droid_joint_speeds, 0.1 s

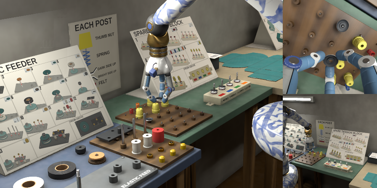R joints -19 42 -30 93 25 51 -3, 562 -18 81, 0 -1 -100, 96 -30 0, 23, tips 0 -19 147, 18 10 147, -16 9 147. Torso joints 520. Base. Camera -34 1266 582, 44 -84 -32, -89 -45 -4

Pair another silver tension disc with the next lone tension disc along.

[0.21, -0.22, -0.15, 0.19, -0.03, 0.05, -0.38, 0.94, 0.000, 0.000, 0.000, 0.000, 0.000, 0.000, 0.000, 0.000, 0.000, 0.004, 0.000, 0.000, 0.00]
